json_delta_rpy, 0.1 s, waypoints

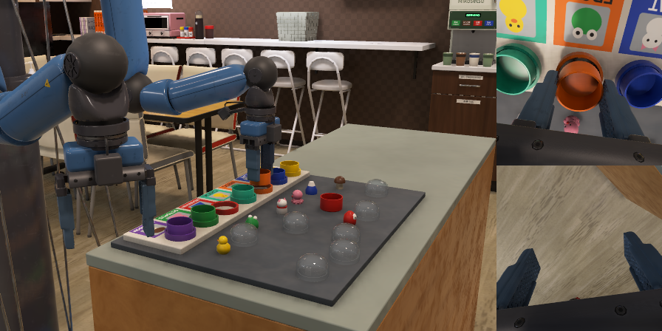R 515 -251 940, 0 0 -100, 56 83 0, 94. L 404 298 868, 0 0 -100, -1 100 0, 47. Base. Camera 1063 -728 1226, -54 80 -27, 83 56 -1

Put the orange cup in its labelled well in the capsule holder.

{"right": {"position": {"x": -0.7, "y": 0.0, "z": 0.1}, "rotation": {"roll": 0.1, "pitch": -0.3, "yaw": 0.3}}, "left": {"position": {"x": -0.4, "y": -0.6, "z": -4.9}, "rotation": {"roll": -0.4, "pitch": -0.5, "yaw": -0.7}, "grip": 0.47}, "base": {"forward": -1.0, "left": 0.9, "turn_left": 0.0}}
